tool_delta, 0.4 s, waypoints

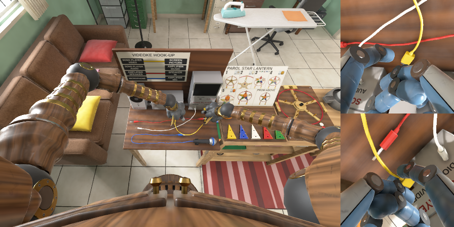R 269 945 541, -17 88 45, 2 -45 89, 0, tips 0 21 148, 13 0 180, 0 -24 106, -8 1 178. L 69 938 516, 27 94 20, -77 34 -54, 0, tips 0 -21 148, 20 0 179, 0 24 106, -19 0 179. Base. Head 0 60. Camera 1009, 0 87 49, 100 0 0

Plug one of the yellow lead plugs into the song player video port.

R494504501500500500500t500507491i493500497m500498507r509500495 L500499501t500493489i500500500m500502506r500500500 B500500500 E501500
